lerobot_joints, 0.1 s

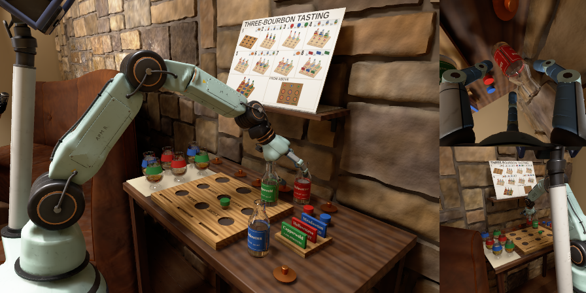R joints 12 22 87 -28 28 46, 631 -195 106, 50 -36 -79, 64 -46 61, 78, tips 0 -47 146, 41 24 147, -41 23 146. Torso joints 157. Base. Camera -148 -772 486, 60 75 -29, 78 -63 -1
{"j1.pos": 11.7, "j2.pos": 22.0, "j3.pos": 87.1, "j4.pos": -28.5, "j5.pos": 27.9, "j6.pos": 46.4, "grip.pos": 55, "thumb_x.pos": 0.0, "thumb_y.pos": -46.8, "thumb_z.pos": 146.5, "index_x.pos": 41.1, "index_y.pos": 23.6, "index_z.pos": 146.7, "middle_x.pos": -40.6, "middle_y.pos": 23.3, "middle_z.pos": 146.4, "t1.pos": 157.0, "forward.pos": 0.0, "left.pos": 0.0, "turn_left.pos": 0.0}

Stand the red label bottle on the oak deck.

{"j1.pos": 12.5, "j2.pos": 25.7, "j3.pos": 84.7, "j4.pos": -28.8, "j5.pos": 26.3, "j6.pos": 46.5, "grip.pos": 49, "thumb_x.pos": 0.0, "thumb_y.pos": -41.8, "thumb_z.pos": 146.5, "index_x.pos": 37.1, "index_y.pos": 21.6, "index_z.pos": 146.7, "middle_x.pos": -36.6, "middle_y.pos": 21.3, "middle_z.pos": 146.4, "t1.pos": 156.9, "forward.pos": 0.0, "left.pos": 0.0, "turn_left.pos": 0.0}
